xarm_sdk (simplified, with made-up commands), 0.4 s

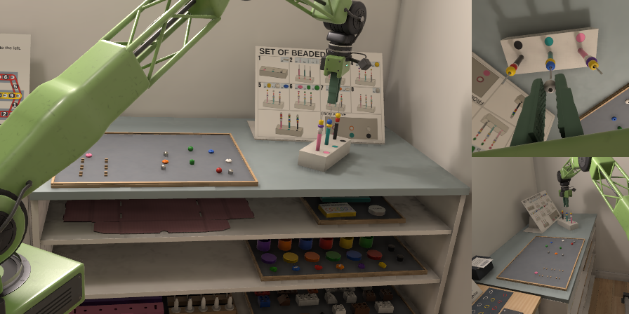R 1016 -333 167, 0 0 -100, -100 -3 0, 14. Base. Camera -543 -702 579, 86 36 -35, 41 -91 8
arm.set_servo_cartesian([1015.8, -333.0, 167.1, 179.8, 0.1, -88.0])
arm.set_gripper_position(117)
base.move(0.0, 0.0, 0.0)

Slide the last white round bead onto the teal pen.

arm.set_servo_cartesian([1016.1, -332.1, 144.2, 180.2, -0.1, -88.0])
arm.set_gripper_position(99)
